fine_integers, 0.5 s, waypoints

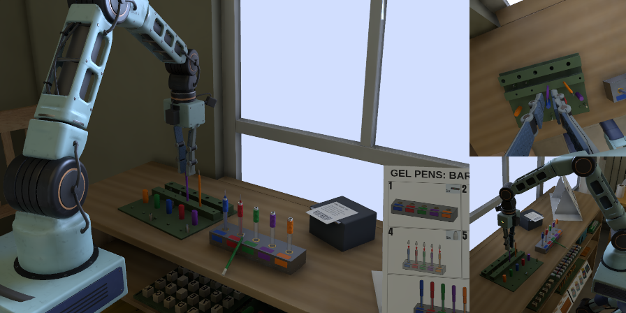R 534 99 127, 0 0 -100, -15 -99 0, 18. Camera -509 -759 644, 78 52 -34, 56 -83 -1
53410,9912,12682,-31306,2317,5,1796

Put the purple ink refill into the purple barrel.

53392,9915,12655,-31305,2315,-9,88
